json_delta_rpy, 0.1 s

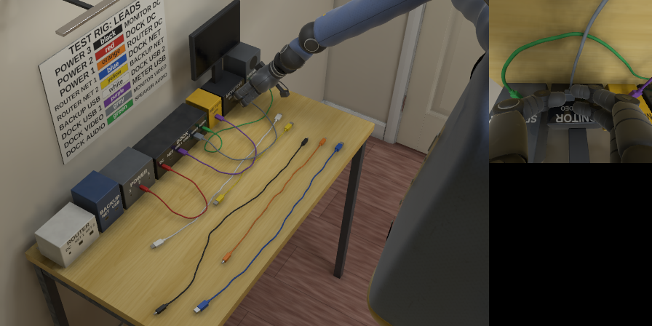R 906 -609 45, 61 6 -79, -1 100 7, 8, tips 0 -19 159, 15 9 159, -15 15 159. Base. Camera -12 810 1370, 39 -61 -69, -84 -54 0

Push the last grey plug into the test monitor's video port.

{"arm": {"position": {"x": -3.1, "y": 2.3, "z": 5.2}, "grip": 0.16, "thumb": {"thumb_x": 0.0, "thumb_y": -1.0, "thumb_z": 0.4}, "index": {"index_x": 0.0, "index_y": 1.2, "index_z": 0.9}}}
